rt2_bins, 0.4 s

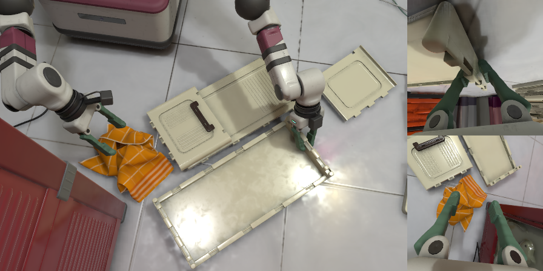R 570 134 213, 16 52 -84, 99 -5 15, 60. L 446 634 28, 47 22 -86, -61 78 -13, 14. Camera 805 393 1003, -33 -5 -94, -16 99 0

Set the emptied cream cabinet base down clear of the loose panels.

0 128 128 128 128 128 128 101 128 128 128 128 128 128 152
